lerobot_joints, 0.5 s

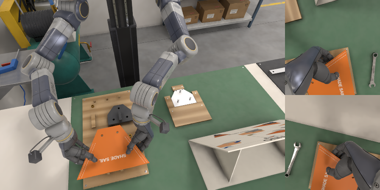R joints 34 71 -63 55 65 -87 129, 659 -232 68, 38 66 -64, -20 -62 -76, 30, tips 15 24 124, 21 70 125, 4 69 125, -12 70 122, -27 72 109. L joints -8 74 -59 39 56 -81 155, 658 -78 68, 39 -67 -64, 20 -61 76, 30, tips 15 -24 125, 21 -70 125, 4 -69 125, -12 -70 122, -27 -72 109. Torso joints 626. Base. Camera 909 -79 699, -61 11 -78, 22 98 -3
{"right_j1.pos": 33.6, "right_j2.pos": 70.8, "right_j3.pos": -62.9, "right_j4.pos": 55.0, "right_j5.pos": 64.5, "right_j6.pos": -86.6, "right_j7.pos": 128.7, "right_grip.pos": 31, "right_thumb_x.pos": 14.7, "right_thumb_y.pos": 24.3, "right_thumb_z.pos": 124.1, "right_index_x.pos": 21.0, "right_index_y.pos": 69.5, "right_index_z.pos": 125.3, "right_middle_x.pos": 4.1, "right_middle_y.pos": 69.2, "right_middle_z.pos": 125.2, "right_ring_x.pos": -12.4, "right_ring_y.pos": 69.7, "right_ring_z.pos": 121.8, "right_little_x.pos": -27.3, "right_little_y.pos": 72.4, "right_little_z.pos": 109.1, "left_j1.pos": -7.6, "left_j2.pos": 74.3, "left_j3.pos": -58.5, "left_j4.pos": 38.8, "left_j5.pos": 55.7, "left_j6.pos": -81.2, "left_j7.pos": 154.5, "left_grip.pos": 32, "left_thumb_x.pos": 14.6, "left_thumb_y.pos": -24.2, "left_thumb_z.pos": 124.8, "left_index_x.pos": 21.0, "left_index_y.pos": -69.7, "left_index_z.pos": 125.4, "left_middle_x.pos": 4.1, "left_middle_y.pos": -69.3, "left_middle_z.pos": 125.4, "left_ring_x.pos": -12.4, "left_ring_y.pos": -69.9, "left_ring_z.pos": 121.7, "left_little_x.pos": -27.3, "left_little_y.pos": -72.4, "left_little_z.pos": 109.1, "t1.pos": 626.1, "forward.pos": 0.0, "left.pos": 0.0, "turn_left.pos": 0.0}

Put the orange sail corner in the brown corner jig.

{"right_j1.pos": 34.4, "right_j2.pos": 69.7, "right_j3.pos": -63.4, "right_j4.pos": 59.5, "right_j5.pos": 63.8, "right_j6.pos": -87.3, "right_j7.pos": 131.9, "right_grip.pos": 31, "right_thumb_x.pos": 14.5, "right_thumb_y.pos": 24.7, "right_thumb_z.pos": 124.3, "right_index_x.pos": 21.0, "right_index_y.pos": 68.8, "right_index_z.pos": 124.8, "right_middle_x.pos": 4.1, "right_middle_y.pos": 69.1, "right_middle_z.pos": 125.2, "right_ring_x.pos": -12.5, "right_ring_y.pos": 69.7, "right_ring_z.pos": 121.8, "right_little_x.pos": -27.3, "right_little_y.pos": 72.2, "right_little_z.pos": 109.1, "left_j1.pos": -3.6, "left_j2.pos": 73.1, "left_j3.pos": -60.8, "left_j4.pos": 45.3, "left_j5.pos": 56.9, "left_j6.pos": -82.4, "left_j7.pos": 156.8, "left_grip.pos": 31, "left_thumb_x.pos": 14.8, "left_thumb_y.pos": -24.0, "left_thumb_z.pos": 124.8, "left_index_x.pos": 20.9, "left_index_y.pos": -69.2, "left_index_z.pos": 125.3, "left_middle_x.pos": 4.1, "left_middle_y.pos": -69.1, "left_middle_z.pos": 125.6, "left_ring_x.pos": -12.5, "left_ring_y.pos": -69.9, "left_ring_z.pos": 121.7, "left_little_x.pos": -27.8, "left_little_y.pos": -71.2, "left_little_z.pos": 109.1, "t1.pos": 625.8, "forward.pos": 0.0, "left.pos": 0.0, "turn_left.pos": 0.0}
